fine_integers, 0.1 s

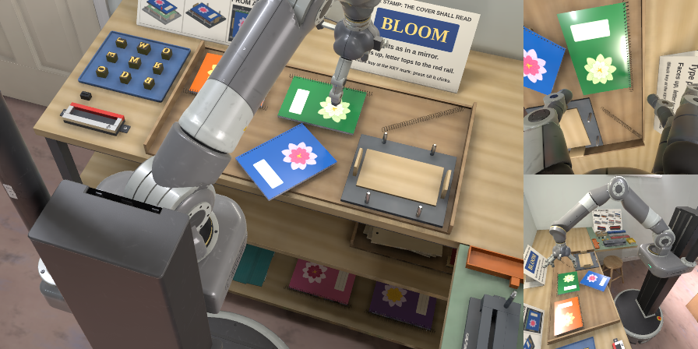R 693 -174 140, 7 -1 -100, 98 -20 7, 134, tips 0 -80 177, 30 123 159, 0 77 179, -30 124 158. Base. Camera -464 -345 1303, 56 20 -81, 32 -95 -1
69310,-17433,14010,23965,19492,667,13373,0,-8020,17653,3034,12283,15874,0,7683,17857,-3034,12365,15800,0,0,0

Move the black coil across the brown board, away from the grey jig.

69661,-19656,15607,25586,16049,1549,11782,0,-7320,17553,3034,12509,15667,0,6583,17757,-3034,12445,15733,1,1,3
